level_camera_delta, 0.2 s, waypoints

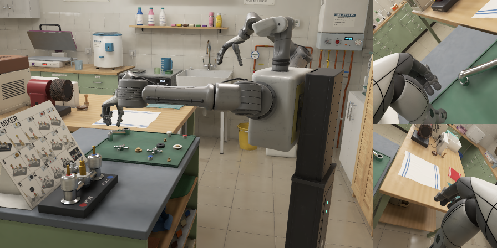R 232 227 1920, 0 100 0, -85 0 52, 104, tips 9 -10 133, 25 112 135, 7 113 135, -11 113 131. L -332 480 1627, 0 100 0, 92 0 -40, 35, tips 14 -25 134, 25 -76 135, 7 -76 135, -11 -43 72. Base. Camera 1464, 0 28 96, 100 -2 0

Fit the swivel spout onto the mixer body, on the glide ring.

R500500499500500500500 L502524596501496500500t500500500i500501500m500501499r500500500 B500500500
